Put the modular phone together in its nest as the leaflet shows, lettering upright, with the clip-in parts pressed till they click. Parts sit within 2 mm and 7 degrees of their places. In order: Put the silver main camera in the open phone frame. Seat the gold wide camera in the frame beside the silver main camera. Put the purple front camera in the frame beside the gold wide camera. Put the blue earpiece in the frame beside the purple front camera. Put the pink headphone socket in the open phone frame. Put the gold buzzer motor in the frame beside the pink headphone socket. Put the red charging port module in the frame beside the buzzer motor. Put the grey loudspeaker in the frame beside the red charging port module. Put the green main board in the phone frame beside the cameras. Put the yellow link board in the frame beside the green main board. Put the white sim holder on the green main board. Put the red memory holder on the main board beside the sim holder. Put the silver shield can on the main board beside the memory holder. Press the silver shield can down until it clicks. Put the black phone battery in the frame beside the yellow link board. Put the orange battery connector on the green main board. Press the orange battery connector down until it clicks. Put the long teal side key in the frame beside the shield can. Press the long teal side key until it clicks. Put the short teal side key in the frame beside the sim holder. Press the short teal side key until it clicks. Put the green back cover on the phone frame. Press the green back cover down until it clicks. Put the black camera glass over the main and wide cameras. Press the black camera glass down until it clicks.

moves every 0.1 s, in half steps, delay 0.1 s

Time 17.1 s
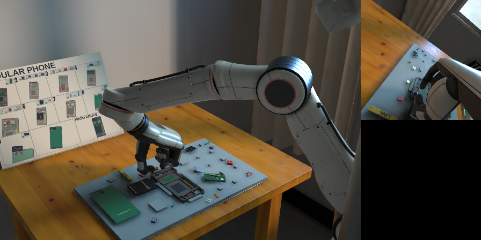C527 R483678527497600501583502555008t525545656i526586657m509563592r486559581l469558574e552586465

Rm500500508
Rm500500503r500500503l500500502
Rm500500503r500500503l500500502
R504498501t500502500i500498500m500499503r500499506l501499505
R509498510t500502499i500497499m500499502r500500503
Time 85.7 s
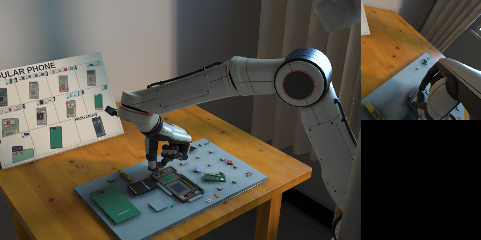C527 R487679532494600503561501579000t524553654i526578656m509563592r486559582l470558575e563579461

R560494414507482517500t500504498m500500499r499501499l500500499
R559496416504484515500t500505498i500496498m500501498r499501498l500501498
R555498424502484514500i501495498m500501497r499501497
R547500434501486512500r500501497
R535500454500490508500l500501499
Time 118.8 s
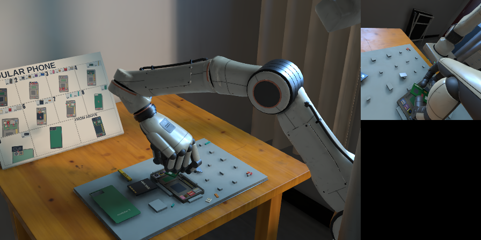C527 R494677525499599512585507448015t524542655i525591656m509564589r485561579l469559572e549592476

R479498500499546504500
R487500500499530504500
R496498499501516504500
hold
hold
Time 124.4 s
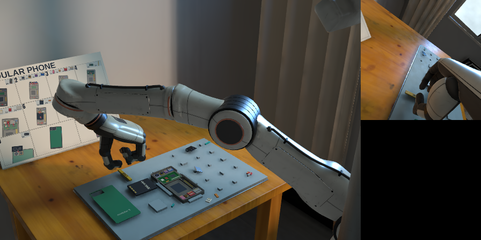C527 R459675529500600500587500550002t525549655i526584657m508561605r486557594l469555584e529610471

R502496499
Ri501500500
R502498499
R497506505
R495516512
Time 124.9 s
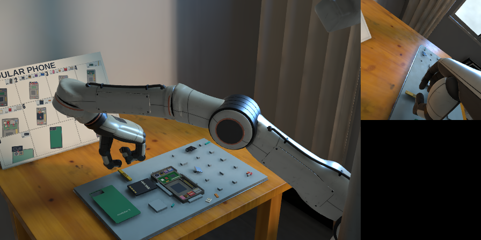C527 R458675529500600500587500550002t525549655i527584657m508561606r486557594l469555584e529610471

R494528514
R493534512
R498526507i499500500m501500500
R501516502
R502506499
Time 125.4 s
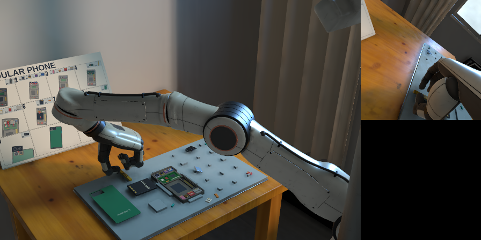C527 R456682532500600500587500550002t525549655i526584657m508561606r486557594l469555584e527615473

Ri499500500
R502498499
hold
Rt500503500i500497500
Rt500505500i501494500
Rt500505500
Rt500504500i501494500
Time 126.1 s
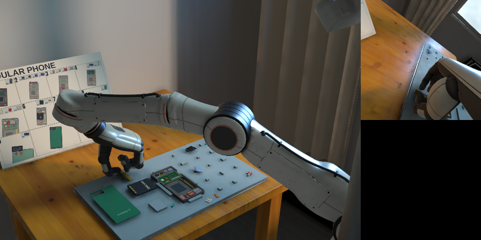C527 R456683532500600500587500550000t525552655i526582657m509561605r486557594l469555584e527615473

Rt500504500i501494500
Rt500500499i500498499
Rt500502498i500497497m500501498r500501498l501500499
Rt501505496i501495495m500499495r500500496l501501496
Ri501495497m500500495r500500496
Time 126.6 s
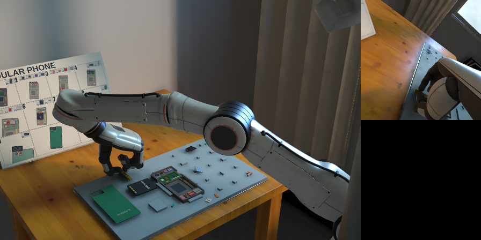C527 R456683532500600500587500550000t524553655i526578657m509561605r486557593l470555584e527615473

Ri501494497m500500495r500500496l501501496
Rm500500495r500500496l501501497
Rm500500496r500501496l501501497
Rm500500496r500501496l500501497
Rm500500496r500501496l500501497
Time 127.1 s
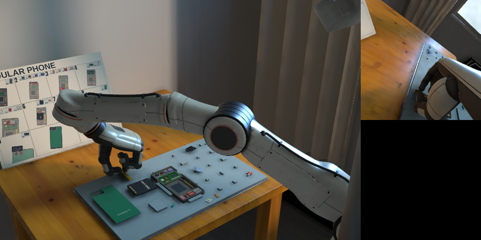C527 R456683532500600500587500550000t524553655i526578657m509561597r486557587l470557578e527615473

R502492499m500500496r500501496l500501497
R504484499m500501496r499501496l500501497
R515478496501500502500
R527474492501500504500m500502498r499502498l500501498
R545474489500500506500
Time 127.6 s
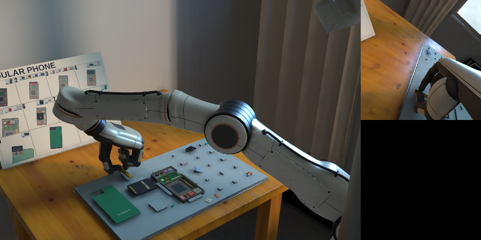C527 R457681532499600500587501550000t524553655i526578657m509562591r486559581l469559573e528612473

R563478486500500508500
R576482482501498510500
R584486480499498511500
R589490478499500511500
R597494476500500513500
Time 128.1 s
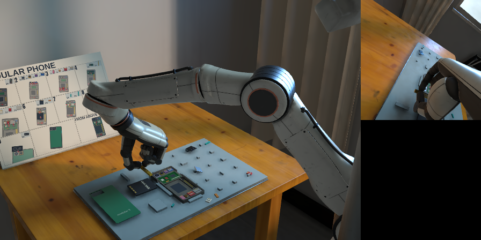C527 R473676528490599501585508551000t524553655i526578657m509564590r485560580l469560572e548589467

R607496473500498513500
R603498476501498510500
R589498478500500508500
R562498484499500504500
R539498491499500502500
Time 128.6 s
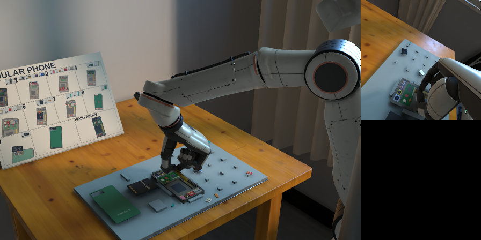C527 R498676522477597501583519553000t524553655i526578657m509564590r485560580l469560572e576574456

R520500496
hold
hold
hold
R501504504501500502500
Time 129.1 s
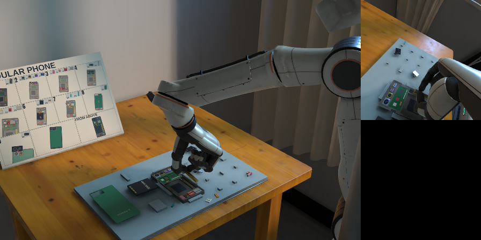C527 R503676521475597501583521553000t524553655i526578657m509564590r485560580l469560572e581572454

R500512508502500506500
R501518510502500508500
R499522511502498508500
R498520507
R499514502
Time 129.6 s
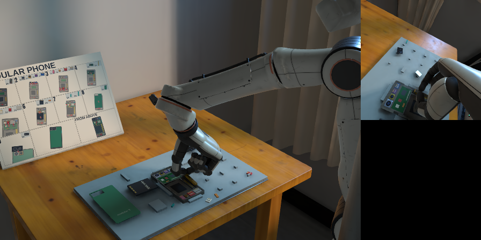C527 R503680523471596502581524553000t524553655i526578657m509564590r485560580l469560572e581572455

R500506500
R500502500
R502500501
R504500501
R506498500
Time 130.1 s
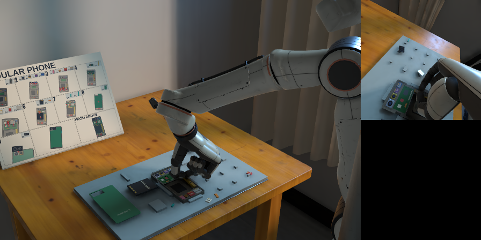C527 R502682523471596502581524554000t524553655i526578657m509564590r485560580l469560572e580573455

R506498500501500502500
R506498500503500503500
R505498496
R507498494505500503500
R505500494505500503500t500505498i500496498m500500499
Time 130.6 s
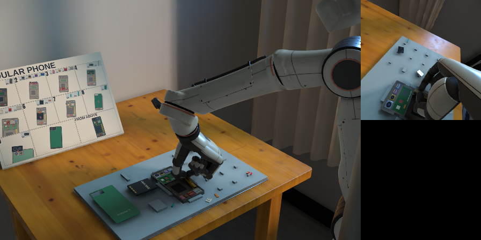C527 R503682523469595503581524554000t525553655i526578657m509564590r485560580l469560572e582572454

Rt500502499i500499499m500500499
Rt500499500i500501500m500500501
Rt500498500i500502500m500500501
Rt500497500i500502500
Rt500496500i500506500m500498504r500498503l500499502
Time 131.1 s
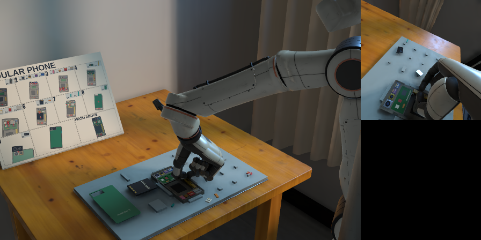C527 R503682523468595505580524554000t525552655i526579657m509564590r485560580l469560572e583572453

Rt499498500i499505500m500499508r500497509l501497507
Rm500500508r500498508l501498505
R500498500501500498500m500500509l501498508
R498498501503496476500m500499507r500500503
R494500500505492453500r500500503l501498504
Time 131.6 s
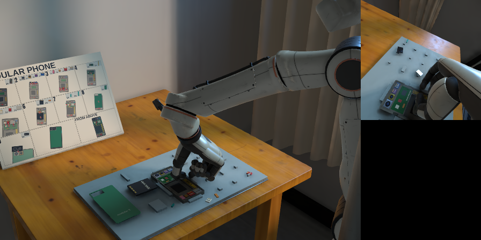C527 R503682523469595505581523555003t524549655i525585657m509562599r486557588l469557579e582572454

R487504500505494440500m499500503r500500503l501500502
R487508500508496441500r500500503l501500502
R496508499506498463500r500500503
R505504503
R507494504
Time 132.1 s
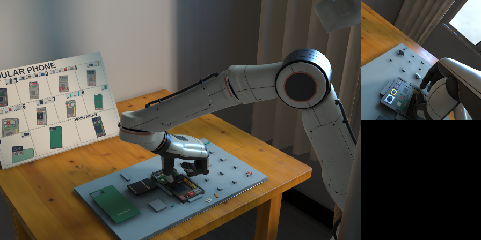C527 R503683523512599509580485558003t524549655i525585657m509561605r486557593l470556585e559580460

R504486499
R507474494494500508500
R514468490489498514500
R518472489488500516500i500499500
R515482487488500516500i501499500
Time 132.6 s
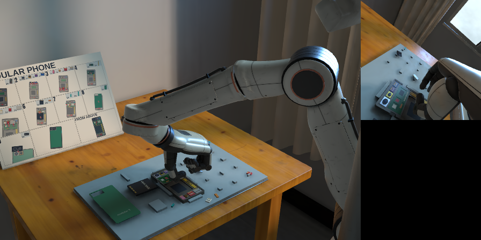C527 R505679522507600506580491559003t524549655i525585657m509561605r486557594l470556585e565578459

R510490493493500510500
hold
hold
Ri499500500
R504498499t500499500i499501500
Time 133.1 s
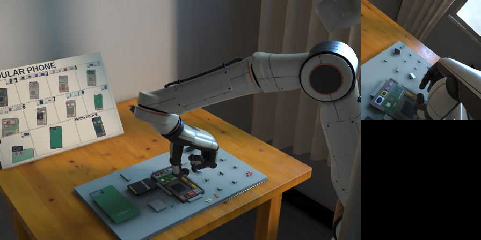C527 R506676520500600501580500559002t524549655i526584657m508562605r486557594l470556585e571575457

R508498491500496500500
R512500484500492500500
R522500469500486500500
R531498456500480500500
R540498443500476500500
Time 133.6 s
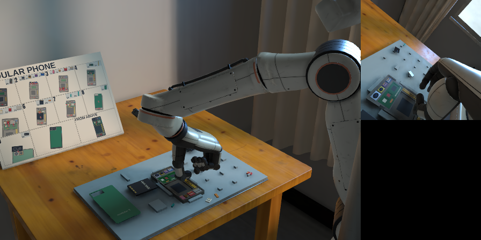C527 R509677517500600500577500564004t524548655i525585657m508562605r486557594l470556585e575574455

R544500435500472500500
R543500440500474500500
R535498450498478501500
R525498466498484501500
R517500478498490499500
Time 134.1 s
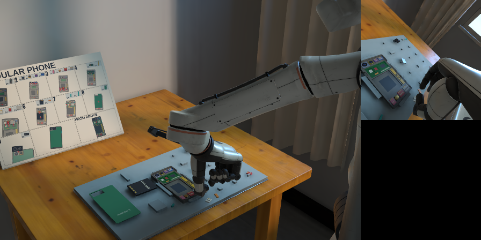C527 R519677501499600501559500581004t524548655i525585657m508562605r486557594l470556585e594570446

R508500491
hold
hold
hold
hold
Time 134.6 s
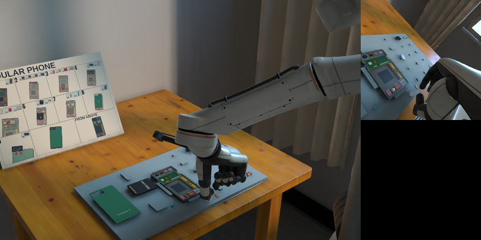C527 R521677498500600500556500583004t524548655i525585657m508562605r486557594l470556585e598570445

R495508504
R488518508500498500500
R486528510500496500500
R489534512501496502500
R493528506
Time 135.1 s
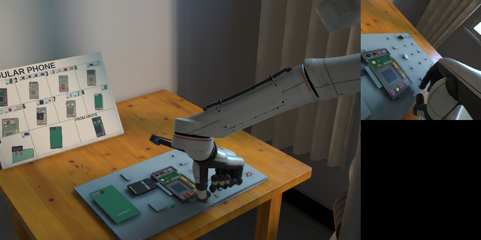C527 R519681500500600500554500584004t524548655i525585657m508562605r486557594l470556585e594570446

R499516502
R502506499
R504504501
hold
Ri500501500
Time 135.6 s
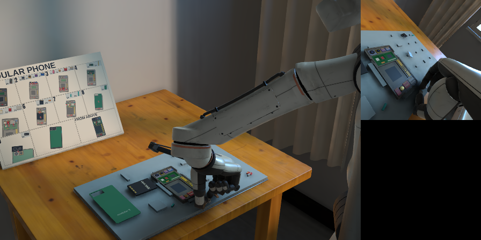C527 R518685500500600500554500584004t524548655i526585657m508562605r486557594l470556585e591570447

R500500500t501503500i501497500
Rt500505500i501495500
Rt500505500
Rt500504500i500495500
Rt501501499i500498499r500500499l500500499
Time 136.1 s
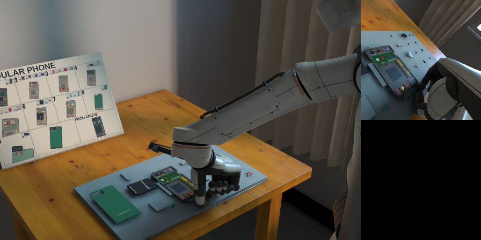C527 R517685500499600500554500584000t524551656i526582657m508562605r486557594l470556585e591570447

Rt501503497i500496497m500500496r500500496l500500497
Rt501505496i500495496m501500495l501500496
Ri500495497r500500496l501501496
Rt501506497i501495498m500500495r500500496l501501496
Rr500501496
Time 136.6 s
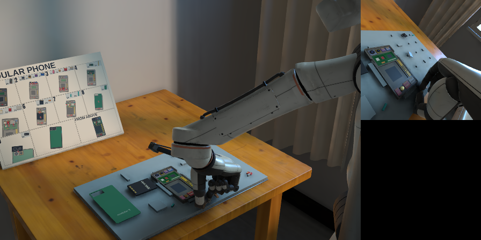C527 R517686500499600500554500584000t524550655i526581656m509562600r486557589l470556580e591570447

Rm500500496r500501496l501501497
Rm500500496r500501496l500501497
R502498499
R502492499m500500496r500501496l500501497
R501484502500498500500t500506498m500501496l500501497
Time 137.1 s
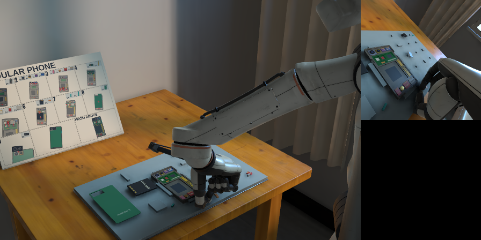C527 R518685500500600500554500584000t525551655i526581657m509562594r486558583l470558576e591570447

R493476506502492499500
R486472515502482501500m500502498r499502498l500501498
R472472525506466505500
R457476538508450506500
R446482549509436510500
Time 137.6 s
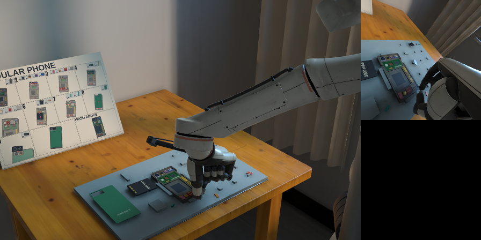C527 R512679505498600503536498593001t524551655i526582657m509564589r486560579l469560572e595570446

R439488555510428512500
R440492553510428514500
R444496550509432516500
R451498546504442515500
R459498539504450513500
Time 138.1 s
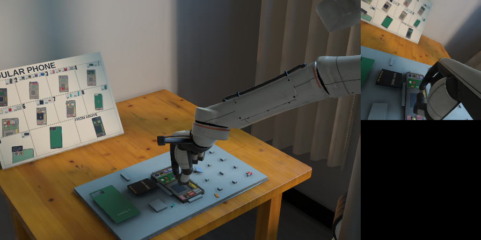C527 R496677519487599504474492596001t524551655i526582657m509564589r486560579l469560572e600570444

R464496535504456513500
R475496528503466512500
R483494522503478510500
R491494513502490508500
hold
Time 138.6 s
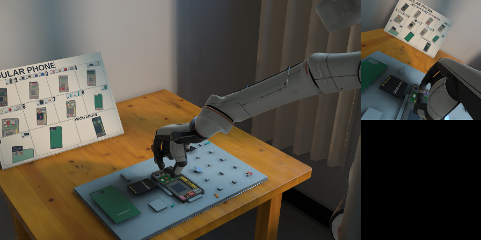C527 R487677526479598500445488583001t524551655i526582657m509564589r486560579l469560572e596570447

hold
hold
hold
R499504498499500502500
R498512494497498503500
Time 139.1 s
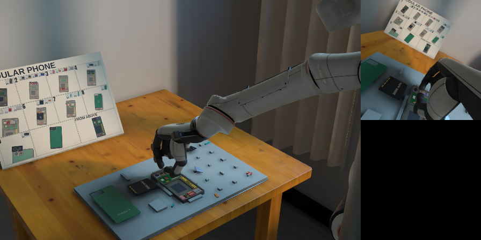C527 R487677526478597501446487583001t524551655i526582657m509564589r486560579l469560572e596570447

R495520491497498503500
R493522492497500505500
R494520495
R498516499
R500508500
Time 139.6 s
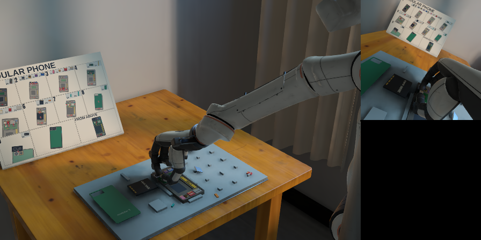C527 R485682524475597498445487583001t524551655i526582657m509564589r486560579l469560572e594570449

R502502499
R504500499
R506500500
R508500500
R508500500501500498500
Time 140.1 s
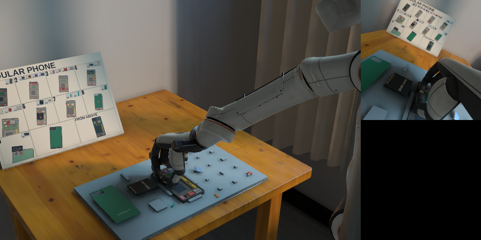C527 R485683524475597498445487583000t524551655i526582657m509564589r486560579l469560572e593570449

R504500499504500491500
R501500498506502484500t500503498i501495498r500501500
R499500498504502486500t499501499i500498499
Rt500499500i500501500r500499500
Rt500498500r500499500
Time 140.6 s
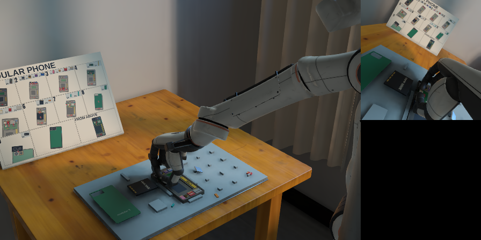C527 R486684524484599502445490583000t525551654i526582657m509564589r486561580l469560572e592570450

Rt500497500i500503500
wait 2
Rt500498501i500502500
hold
Rt500498501
R502498499
R502492499
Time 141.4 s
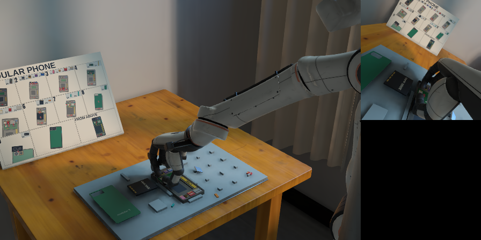C527 R486683524484599502445490583005t525549654i526586657m509564589r486560580l469560572e592570450

R502484501i500499500
R506472507500500492500m500499504r500499502l500499502
R509466510499502484500t500501500m500498509r501496505l501496504
R511470509498502480500m500497511r501498508l500499506
R510480507498500480500i499500500m500499510r500499506l500499504
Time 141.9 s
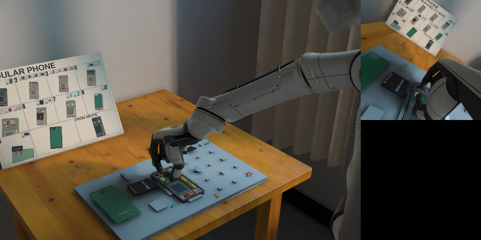C527 R487679525490599501445493583006t525547655i526586657m509563594r486558582l469558574e593570449

R507490504500500485500m500500506r499499505l500501505
R503494503500500494500r499500503l501498506
R502498501m500501502r500500503l502498504
Rr500500503l501499504
Rt499499500r500500503
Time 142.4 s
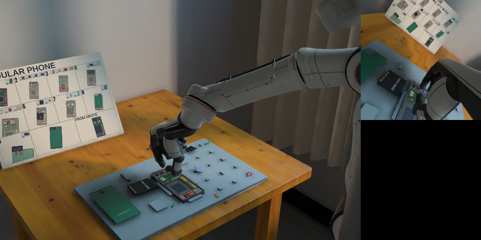C527 R489676526500600501445499584004t525548655i525586657m509562604r486556590l469556583e591570450

R513498502500496500500
R530498504500494500500r500501501
R557498508500490500500r500501501
R576498511500484500500
R585498513501484502500
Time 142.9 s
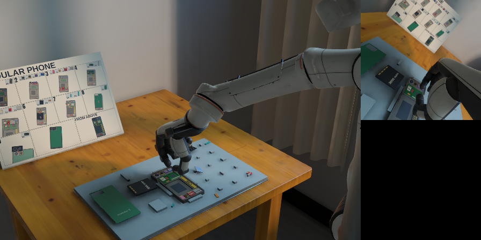C527 R495676527500600501441499581005t524548655i525586657m509562605r486557593l470556585e595570448

R581500512501484502500
R581500512500484500500
R579500513499484498500
R579498513499484498500
R579500513499484498500
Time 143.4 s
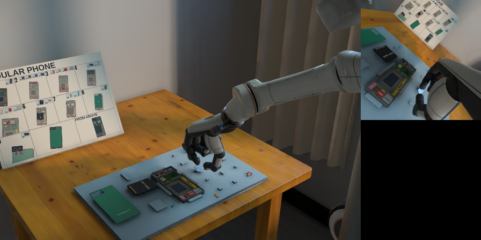C527 R518676531499600501429498571005t524548655i525586657m509562605r486557594l470556585e605570437

R583500513499484498500
R587500514499482498500
R591502513498482499500
R587502514497482497500
R577502513499484496500
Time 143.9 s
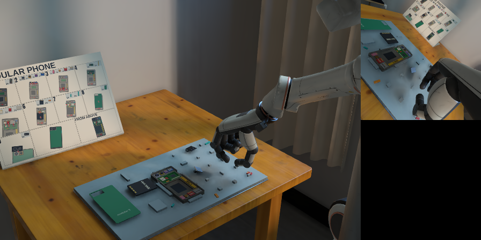C527 R540676534498600502419498559005t524548655i525586657m509562605r486557594l470556585e605571430

R555502509499488496500
R530502504
R513500500
hold
hold
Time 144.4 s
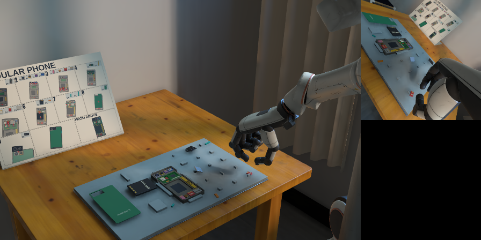C527 R553677536499600501414499551005t524548655i525586657m509562605r486557594l470556585e602571430

hold
hold
R500500500
hold
R501500502
hold
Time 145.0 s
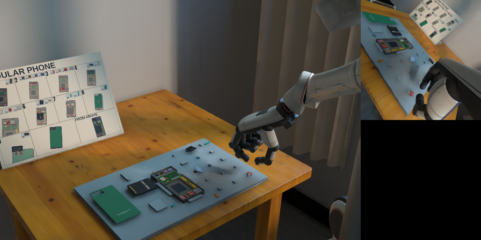C527 R553677536500600501414500551005t524548655i525586657m509562605r486557594l470556585e602571430

R500500500
hold
R499502498
R498508494
R495516489
R492526486
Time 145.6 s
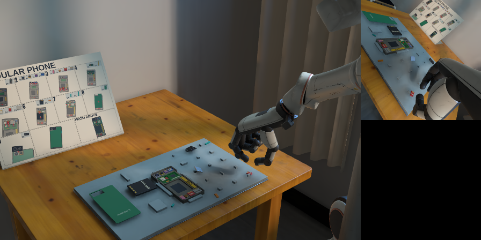C527 R553678536500600501414500551005t524548655i525586657m509562605r486557594l470556585e602571431

R491534484
R495530489
R499520496
R500510500
R500504500
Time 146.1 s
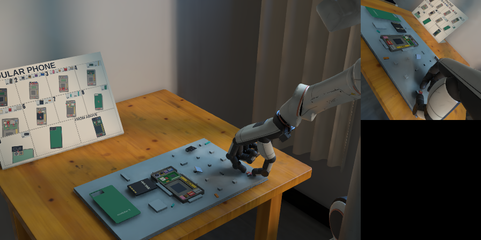C527 R551685533501600501414500551005t524548655i525586657m509562605r486557594l470556585e602571432

R502502499
hold
R502502499500502500500
Rt500503500i500498500
R500500500500500500500t500505499i500495500
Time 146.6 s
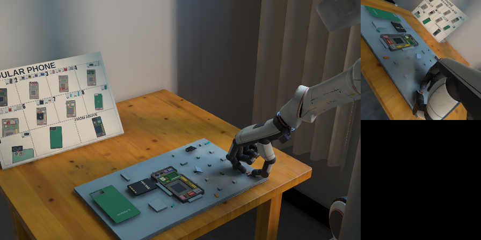C527 R551686533500600501414500552005t524548655i525585657m509562605r486557594l470556585e602571432

hold
Rt500504500i500495500
R502502499t500499500i500499500
R502502499t501501498i501497498m500500499r500500498l500500498
Rt501504497i501495497m500500495r500500496l501500496
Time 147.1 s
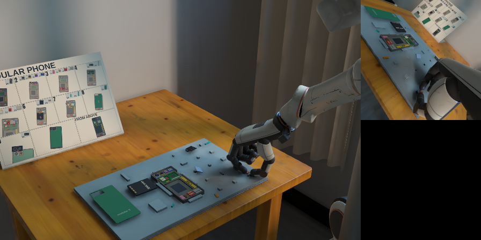C527 R551685533500600501415500552000t524551655i526582657m509562605r486557594l470556585e602571432

Ri501496498r500500496
Rt500506498m500500495r500500496l501501496
Rm500500496r500500496l501501496
Rm500500496r500500496
Rt501505498m500500496r500501496l500501497
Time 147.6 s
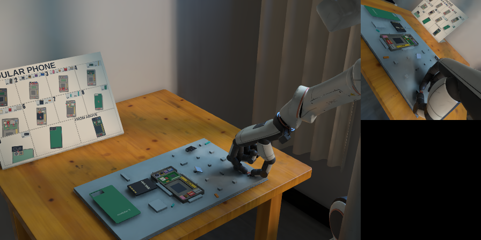C527 R551686533500600501415500552000t524550654i526581656m509562598r486557588l470557579e602571432

Rm500500496r499501496l500501497
Rm500500496r499501496l500501497
R500494500m500500496r499501496l500501497
R500486500
R491476498501502502500m500502498r500502498l500501498
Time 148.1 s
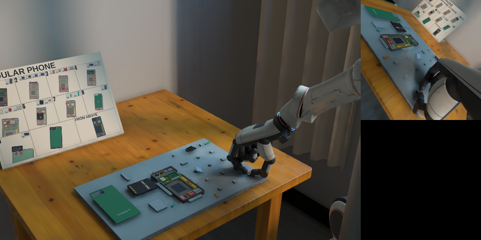C527 R551685533500600501414500552000t524550655i526581656m509562591r486558582l469558574e602571432

R477472498499504502500
R453472497497510505500
R430476495496516507500m500500499r499502499
R408482493496520509500
R398488492497520511500
